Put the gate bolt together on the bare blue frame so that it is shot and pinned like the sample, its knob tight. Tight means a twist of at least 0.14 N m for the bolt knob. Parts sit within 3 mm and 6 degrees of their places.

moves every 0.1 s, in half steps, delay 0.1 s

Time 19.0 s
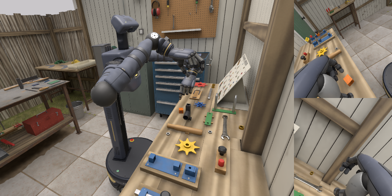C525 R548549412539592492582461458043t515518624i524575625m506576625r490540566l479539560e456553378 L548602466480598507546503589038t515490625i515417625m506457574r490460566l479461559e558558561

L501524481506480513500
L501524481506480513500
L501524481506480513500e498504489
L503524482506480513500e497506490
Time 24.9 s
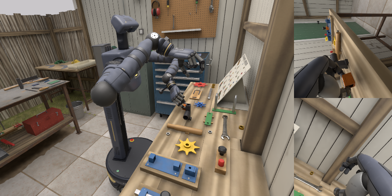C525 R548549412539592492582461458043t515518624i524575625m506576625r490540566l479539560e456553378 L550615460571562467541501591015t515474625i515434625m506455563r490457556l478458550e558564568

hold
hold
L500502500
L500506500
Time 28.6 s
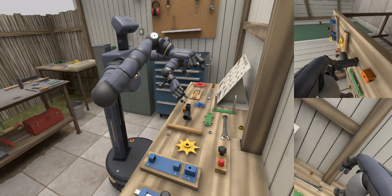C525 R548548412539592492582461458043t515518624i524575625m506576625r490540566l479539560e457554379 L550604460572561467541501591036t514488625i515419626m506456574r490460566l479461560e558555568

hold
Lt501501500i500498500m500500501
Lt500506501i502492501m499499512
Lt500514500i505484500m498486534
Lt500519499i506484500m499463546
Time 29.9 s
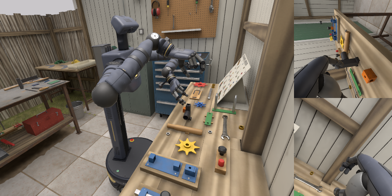C525 R549549412539592492582461458043t515518624i524575625m506576625r490540566l479539560e457554379 L550604460571562467540503591090t515505624i523400626m506400625r490460566l479461560e558555568

R546534498495500502500 L504492500489482530500t500488500i500511500m500512500
R560546499494500500500 L508492501486478537500t500488500i500512500m500512500
R572554497496502500500 L507496503484474543500t500493500i500505500m500505500
R576558496496502500500 L506498500483470545500t500496500i500505500m500505500
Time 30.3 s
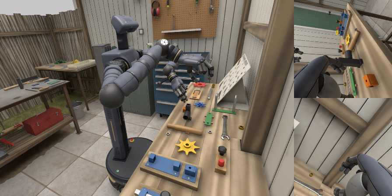C525 R560558412538592489582460459043t515518624i524575625m506576625r490540566l479539560e463556379 L550602460559575470524519595060t515491624i523416625m506416625r490460566l479461560e558559571

R576558496 L506500500483466545500t500496500i500501500m500502500
R576558496497500501500 L504502500483464541500t500499500i500502500m500502500
R574556496499500502500 L504504500484460537500t500495500i500503500m500502500l500500499e491546495
R565548497501500503500 L503506499487456534500t500501500i500501500m500501500l501500500
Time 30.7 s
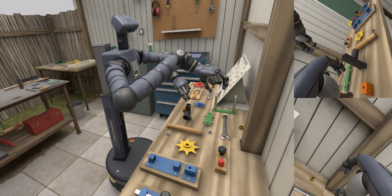C525 R577570411537592487583461459043t515518624i524575625m506576625r490540566l479539560e475562382 L551603460540587472491534594054t515487624i523418625m506418625r490460566l479461560e557569573

R552538498501500503500 L503506499489452530500t500501500l501500500
R535526498499500502500 L501506498494452528500
R520516499 L501506498498450527500e492522454
R509506499e506496502 L501506498502450529500
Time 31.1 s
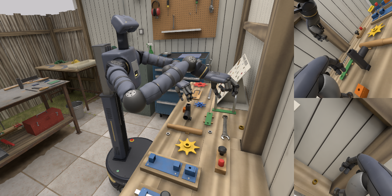C525 R587578410535593487584463459043t515518624i524575625m506576625r490540566l479539560e483566386 L551605460528593478451533581053t515487624i523419625m506419625r490460566l479461560e555578567

L501504496507452528500
R500498500 L503506497513454528500
L503510497515456527500
L503512497515462523500
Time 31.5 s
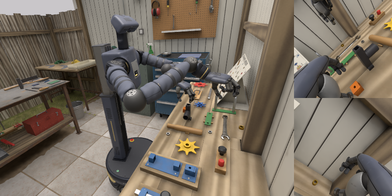C525 R587578410535593487583463459043t515518624i524575625m506576625r490540566l479539560e483566386 L551606460512599491421515559053t515487624i523419625m506419625r490460566l479461560e552580555

L503514499513472518500
L502514501507482511500
L500512500502490505500
L500508500501496503500
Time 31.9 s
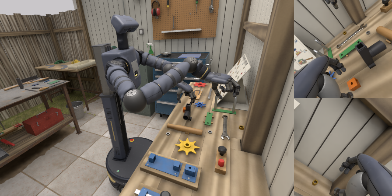C525 R588578410535593487583463459043t515518624i524575625m506576625r490540566l479539560e483566386 L551610460501600500410501543053t515487624i523419625m506419625r490460566l479461560e550581547

hold
L500500500
hold
L500500500t500496500i500504500m500504500
L500504500t500495500i500505500m500505500
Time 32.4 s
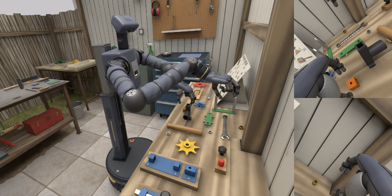C525 R588578410535593487583463459043t515518624i524575625m506576625r490540566l479539560e483566386 L551610460500600500409500542053t515487624i523419625m506419625r490460566l479461560e549582546

L501510498t500495500i500505500m500505500
L501520498t500496500i500505500m500505500
L501528498t500496500i500505500m500505500e499508504
L501532498t500496500i500505500m500505500e500508506
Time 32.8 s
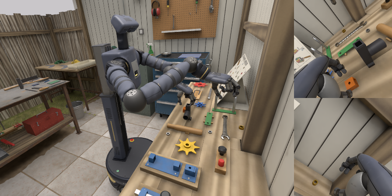C525 R587578410535593487583463459043t515518624i524575625m506576625r490540566l479539560e483566386 L551614459500600500409500542040t515481624i523426625m506426625r490460566l479461560e549583546

L502530501t500496500i500505500m500505500
L500522500t500496500i500505500m500505500
L500514500t500496500i500505500m500505500
Lt500496500i500505500m500505500
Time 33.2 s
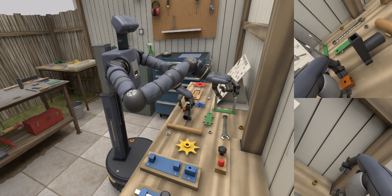C525 R588578410535593487583463459043t515518624i524575625m506576625r490540566l479539560e483566386 L552619459501600500409500542029t515477624i523433625m506433625r490460566l479461560e549585547

Lt500496500i500505500m500505500
Lt499496500i500505500m501505500
Lt500499500i500501500m500501500
Lt500491498i500503499m500503498r500500499l500500499
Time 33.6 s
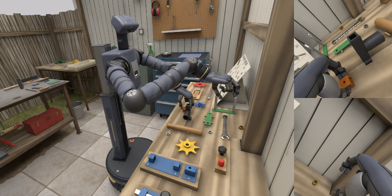C525 R588578410535593487583463459043t515518624i524575625m506576625r490540566l479539560e483566386 L551620459501600500409500542022t515475625i523437626m506437626r490460566l479461560e548585547

Lt501484496i499506498m500506497r500500497l500500497
Lt502481494i499509497m500509496
Lr500500497l501500497
Lt502481495i499510497m499510496r500500497
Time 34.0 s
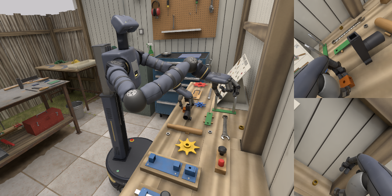C525 R588578410535593487583463459043t515518624i524575625m506576625r490540566l479539560e483566386 L551620459501600500409500542020t515472624i524437626m507437625r490460563l479461557e548585547

Lr500500497l501499498
R500498500 L500498500r500500497l500500498
R500488504 L500490500
R502476511 L500478500t502481494r500499497l500500498
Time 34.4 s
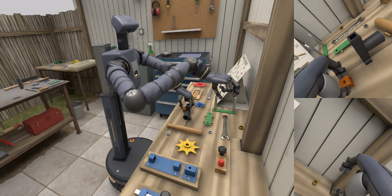C525 R588578410535593487583463459043t515518624i524575625m506576625r490540566l479539560e483566386 L552619459500600500409500542020t515472624i524438625m506437625r490460560l479461554e548585547

R505464527501500503500 L499458502500502500500
R511454545 L500438504500506500500
R517454568502500501500 L499422508500512500500r499499499l500499499
R520464589503500497500e560486533 L499416515500520500500
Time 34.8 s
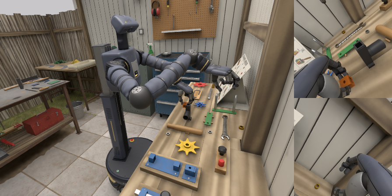C525 R589570418534593488584464459043t515518624i524575625m506576625r490540566l479539560e489564389 L551609459500600500411500545020t516472624i524438626m506437625r491459557l479460552e550582547

R522478600505498493500e562490540 L498420527500526500500e524452533
R523490605507498492500e560500544 L498430540500532500500r500499499l500499499e530440556
R522498606508498490500e559508548 L494444555500534500500e526452572
R523500609509498488500e556510551 L493460570500536500500e518480584
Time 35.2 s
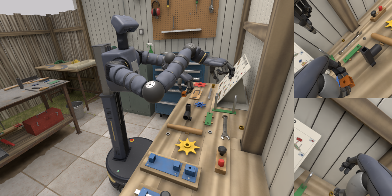C525 R594566439539592492582462458043t515518624i524575625m506576625r490540566l479539560e502562397 L551593466501600500422501563020t516472624i524438626m506437625r490458556l478459551e555571553

R523500609511498489500e556510557 L493476581499536502500e509500595
R524500607512498492500e554506561 L493486587499536502500
R524500607510498495500 L492494589500536500500
R524500607510496497500 L490500588500534500500e483526596
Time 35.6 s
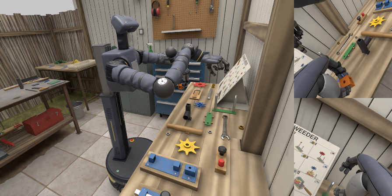C525 R599566463545589500580460456043t515518624i524575625m506576625r490540566l479539560e514564409 L549588484501600499442501581020t516472624i524438626m506437625r490458556l478459551e557569573

R525500605509498499500 L491500586502534501500e478528599
R525500605508498501500 L493500587502536501500
R524500607506498507500 L492500589502536501500
R526504608504498512500e540480598 L492500589499536502500
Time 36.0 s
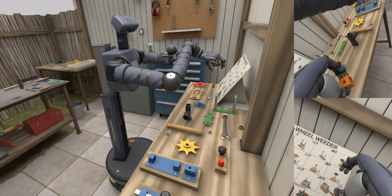C525 R605566486544589506581463455043t515518624i524575625m506576625r490540566l479539560e525563426 L547589503501600500465501594020t516472624i524438626m506437625r490458556l478459551e552574595

R525512603499500519500e534474604 L492500589499536502500
R526526597497500526500e527462606 L492500589502536501500
R522548583494498534500e518448594 L491500586502536501500t503481494r500499500l500499500
R519570563493500536500 L491500586500534500500
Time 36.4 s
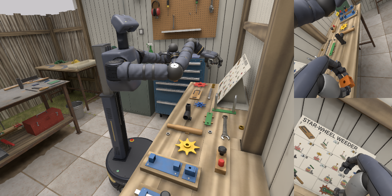C525 R610571508528596505587477456043t515518624i524575625m506576625r490540566l479539560e532558449 L545589522501600500491501600020t516472624i524438626m506437625r490458556l478459551e542573616

R513586539492500533500 L493500587500534500500
R509602522493500529500 L494500585502536501500
R506608507497500520500 L493500574502532501500
R503608499500500513500e502484507 L494500562500526500500
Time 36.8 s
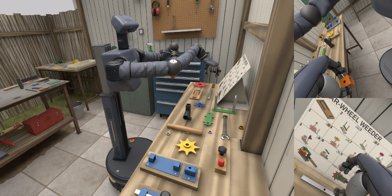C525 R611591516505600500590496457043t515518624i524575625m506576625r490540566l479539560e533557466 L544589541501600499517501599020t517472624i524437626m506438625r490457556l478458551e528571632

R501596498500500506500 L495500543500518500500
R501580492 L497498526502512501500
R498562499 L500500513
R503536499
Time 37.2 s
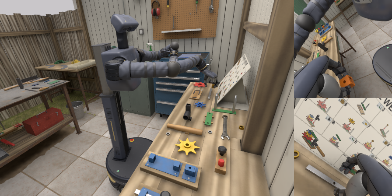C525 R611610516500600499590500457043t515518624i524575625m506576625r490540566l479539560e533559468 L542589549501600499528501596020t517472624i524437626m506438625r490457556l478458551e521568638

R501516498
R497504501500500500500
hold
hold
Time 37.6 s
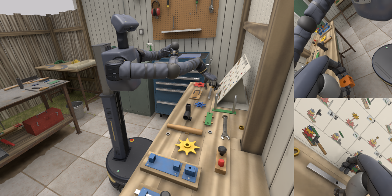C525 R611614516500600499590499457043t515518624i524575625m506576625r490540566l479539560e532561468 L543589549500600500528500596020t517472624i524437626m506438625r490457556l478458551e521567638

R501504498t500504500i500496500m500496500 Le506510496
R500510500t500505500m500495500
R500520500i500496500m500495500
R500526500t500504500i500496500m500495500 Lt501481494i498511496m500509497
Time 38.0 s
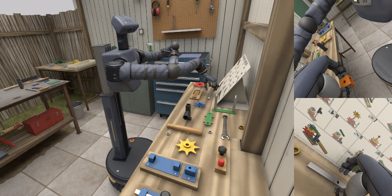C525 R611615516500600500590499457035t515522624i524572625m506572625r490540566l479539560e532563468 L543589549500600500528500596020t517472624i524437626m506438625r490457556l478458551e521569638

R498530499t500504500i500496500m500495500 L498500499
R500528500t500504500i500496500m500495500
R500522500t500504500i500496500m500495500
R498514499t500504500i500496500m500495500
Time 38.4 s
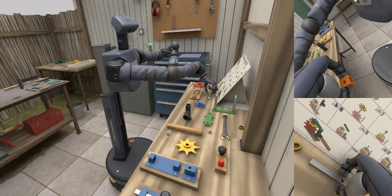C525 R611622516500600499590500457025t515526624i524567625m506566625r490540566l479539560e532566469 L543589549500600500528500596020t516473624i524438625m507438626r490457556l478458551e521569638

R500506500t500504500i500496500m500495500
Rt500504500i500496500m500495500
Rt500504500i500496500m500495500
Rt500505500i500496500m500500499
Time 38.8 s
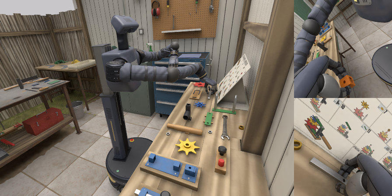C525 R611623516500600499590499457015t515531624i524562625m506560626r490540566l479539560e532567469 L543589549500600500528500596020t516473624i524438625m507438626r490457556l478458551e521569638

R498500499t500505500i500495500m500502500
Rt500500499i500495500
Rt500504498i499498499m500497499r500500499
Rt501512497i499496498m500493498r500500497l500500498
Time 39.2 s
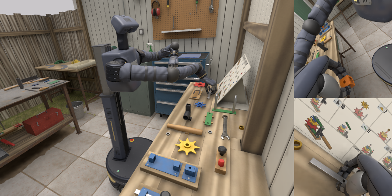C525 R611623516500600499590499457013t515532625i524558626m506561626r490540566l479539560e532567469 L543589549500600500528500596020t516473624i524438625m507438626r490457556l478458551e521569638

Rt502520494i499493497m500491496
Ri499492497r500500497l501500497
Rr500500497l501499498
Rm499492497l501499498
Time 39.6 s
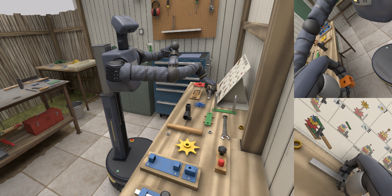C525 R611623516500600499590499457009t515535624i524558625m507559625r490540563l479539557e532567469 L543589549500600500528500596020t516473624i524438625m507438626r490457556l478458551e521569638

Rl501499498
hold
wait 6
R500488500
R500474500
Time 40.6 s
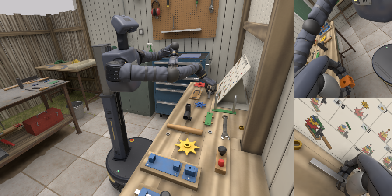C525 R611623516500600499590499457009t515534624i524558625m506559625r491540561l480538555e532567469 L543589549500600500528500596020t516473624i524438625m507438626r490457556l478458551e521569638

R500448500502496501500
R498428499502492501500
R496412494500486500500e504456467
R491406490501478498500e505452453
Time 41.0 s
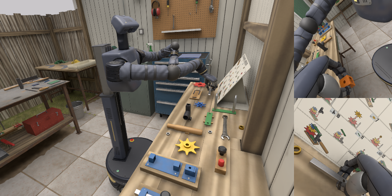C525 R611613516500600500591500459009t515535624i524559625m506559625r491540561l480538555e533563467 L543589549500600500528500596020t516473624i524438625m507438626r490457556l478458551e521569638

R482410480501468498500e504454433
R473422471500462500500e496456419 Li498510497m499509496
R462440458500460500500e490468407
R451454449500460500500e481482397
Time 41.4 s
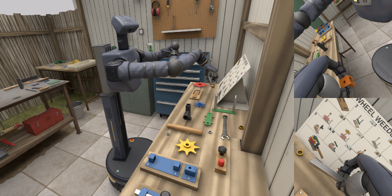C525 R608595512501600500598499480009t515535624i524559625m506559625r491540561l480538555e533553453 L543589549500600500528500596020t516473624i524438625m507438626r490457556l478458551e521569638

R443472440502460501500e471496389
R438484436502460501500
R437494434502460501500
R435498433500460500500 L499500497
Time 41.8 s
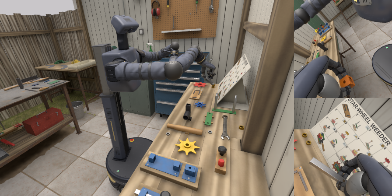C525 R597588500501600501600499510009t515535624i524559625m506559625r491540561l480538555e527551430 L543589549500600499528500596020t516472624i523438626m507438626r490457556l478458551e521569638

R435500433499460502500 L502498488
R435500433499460502500 L503498474500498500500
R437500434502460501500e433510417 L508498450500494500500
R437500434502460501500 L513496426501490498500
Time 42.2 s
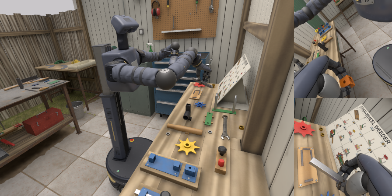C525 R583588486501600500592499538009t515535624i524559625m506559625r491540561l480538555e516555410 L543589546500600500528500596020t516472624i523438626m507438626r490457556l478458551e524570636

R438498432500460500500 L518498406501488498500
R438498432500458500500 L520498394500488500500
R437500434501460503500 L520498390498488499500
R437500436501460503500 L521498388499486497500
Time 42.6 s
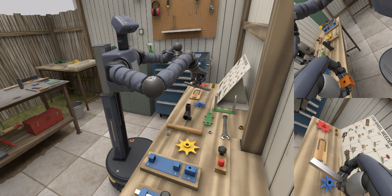C525 R569588472502600501577498564009t515535624i524559625m506559625r491540561l480538555e500557395 L547589528500600500520500598020t516472624i523438626m507438626r490457556l478458551e539575620

R435500435500460500500 L521498388499486497500
R435500433500460500500 L520498390499486497500
R437500434499460502500e436500472 L520498390499486497500
R439498434501460503500e435498474 L521498388499486497500
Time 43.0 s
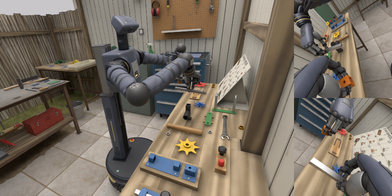C525 R556588457502600501554498584009t515535624i524559625m506559625r491540561l480538555e485560386 L552588504501600500510500599020t516472624i523438626m507438626r490457556l478458551e551576598

R437498434502460501500e439500479 L521500388498486499500e522484401
R437498434500458500500e441498482 L522500391498486499500
R437500434500458500500e447494487 L522498391499486497500
R437500434499460502500 L522500391499488497500
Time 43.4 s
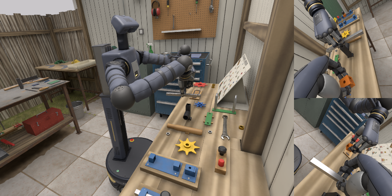C525 R542588443502600502527497596009t515535624i524559625m506559625r491540561l480538555e471559381 L557588479501600500500500600020t516472624i523438626m507438626r490457556l478458551e556572576

R437498434499460502500 L522498389499486497500
R439498434499460502500 L522498391498486499500
R445500441499466502500 L522498391498486499500
R454500453499472502500 L521500393499488497500e479452409
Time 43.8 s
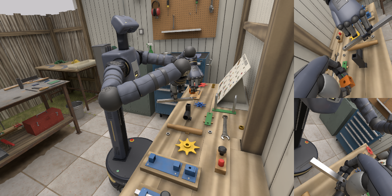C525 R529588429502600502497498600009t515535624i524559625m506559625r491540561l480538555e461559379 L561588455502600501490499600020t516472624i523438626m507438626r490457556l478458551e555568553

R468500467499478502500 L519498403499488497500e477436423
R480498480500486500500 L518496417497488497500e476436433
R490498492 L515498442496492499500e480454450
R496498499499498502500e498502499 L511498466498496499500e484470468
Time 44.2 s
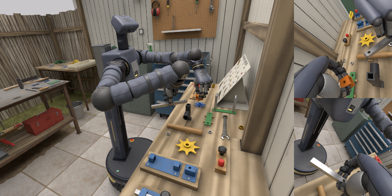C525 R521589421502600503480498598009t515535624i524559625m506559625r491540561l480538555e456558379 L565588434503600501482499598020t516472624i523437626m507438626r490457556l478458551e550556535

Re504500500 L507498486498498499500e493486489
hold
hold
hold
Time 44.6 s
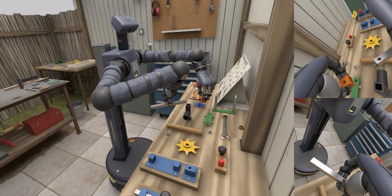C525 R521589421501600503480498598009t515535624i524559625m506559625r491540561l480538555e456558379 L567588429503600501480500598020t516472624i523437626m507438626r490457556l478458551e548552531

B500500499
Lt500481494i499510497 B500500490
B500500473
L496498499 B500500455
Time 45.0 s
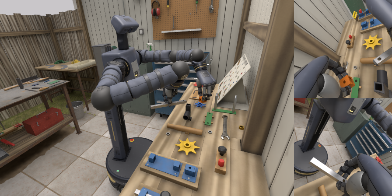C525 R520589420501600502480498598009t515535624i524559625m506559625r491540561l480538555e454558378 L566588428503600500480500598020t516472624i523438626m507438626r490457556l478458551e548552530

R495498496 L493498495 B500500443
R495498496501502498500 L493498495 B500500438
B500500440
R499496504 B500500449
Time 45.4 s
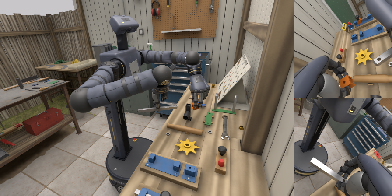C525 R504589409501600502497498600009t515535624i524559625m506559625r491540561l480538555e432557379 L550588410503600500496500600020t515472624i524438626m507438626r490457556l478458551e548552514

B500500464
R503496503 B501500482
L505498504 B504500490
R506498502499498502500 B511500482
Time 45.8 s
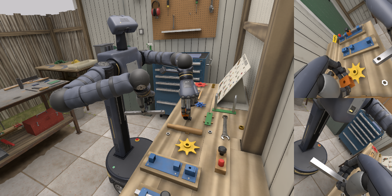C525 R490589403502600502508497600009t515535624i524559625m506559625r491540561l480538555e415557382 L536588399503600500508500600020t515472624i524438626m507438626r490457556l478458551e547552502

B521499465
R499500497500500500500 L498502495 B530499448
B536498437
B539497430
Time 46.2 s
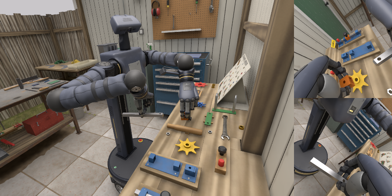C525 R487588397502600502516498599009t515535624i524559625m506559625r491540561l480538555e411557380 L533588388503600499516501599020t515472624i524438626m507438626r490457556l478458551e552552489

B540497429
B538497434
R499498502 L499498502t502481494i499509497m499510496 B534498442
B527498454
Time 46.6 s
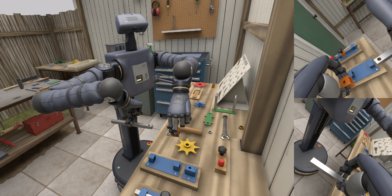C525 R475589381502600501536498593009t515535624i524559625m506559625r491540561l480538555e397557381 L518588363503600499536500593020t515472624i524438626m507438626r490457556l478458551e557552459

B518499470
R500496504 L502496507 B508499487
R504494508
R504494508
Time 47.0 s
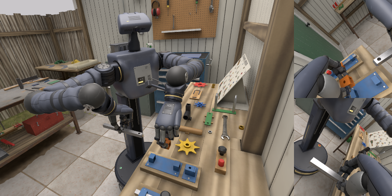C525 R468589373503600502545497589009t515535624i524559625m506559625r491540561l480538555e390557382 L509589352503600499545500589020t516472624i524438625m506438626r490457556l478458551e558552443

hold
L501500498
hold
hold
